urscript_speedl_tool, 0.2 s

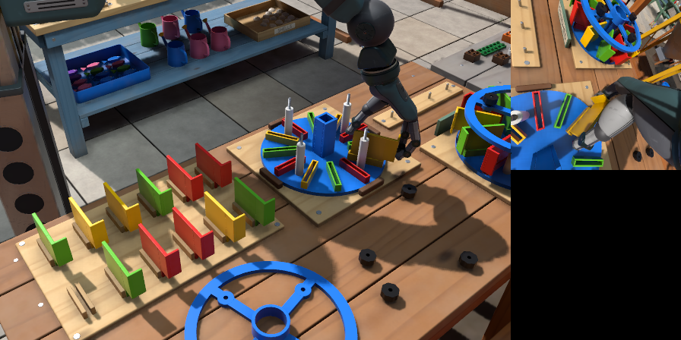R 233 613 831, -31 95 3, 92 31 -25, 88, tips 16 -6 124, 21 99 126, 4 96 126. Base. Camera 680, 0 64 77, 100 0 0

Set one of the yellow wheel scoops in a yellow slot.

speedl(in_tool([0.002, 0.003, 0.003, 0.00, 0.00, 0.00]), a=5)
rq_move(59)
set_thumb([-0.010, -0.040, 0.000])
set_index([0.003, 0.016, 0.000])
set_middle([0.000, 0.000, 0.000])
set_base([0.000, 0.000, 0.00])
